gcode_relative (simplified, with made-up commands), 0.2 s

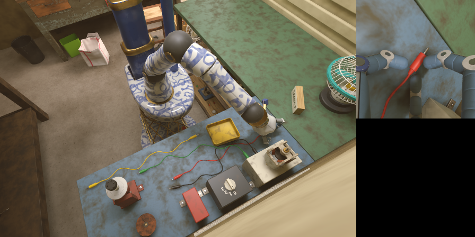R 543 328 8, 14 55 -82, 94 19 28, 25, tips 0 -20 132, 18 10 133, -18 11 132. Base. Camera 713 -155 775, -47 18 -86, 45 89 -7

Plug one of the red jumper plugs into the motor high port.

G91 G1 X0.0 Y0.0 Z0.0 A0.0 B0.0 C0.0 S19.1
M100 (thumb) 0.0 6.1 -0.5
M100 (index) -5.1 -2.0 -0.9
M100 (middle) 4.3 -2.8 0.0
